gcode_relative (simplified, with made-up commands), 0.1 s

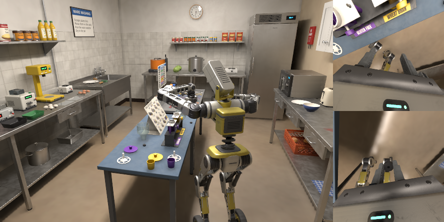R 369 -130 168, 0 0 -100, 25 -97 0, 24. L 375 147 261, 1 0 -100, 49 -87 1, 69. Base. Camera -1394 700 875, 93 -18 -32, -19 -98 -2

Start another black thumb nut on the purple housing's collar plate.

T1 G91 G1 X0.0 Y0.0 Z0.0 A0.0 B0.0 C0.0 S0.0
M100 (base) 28.2 -0.7 -1.3
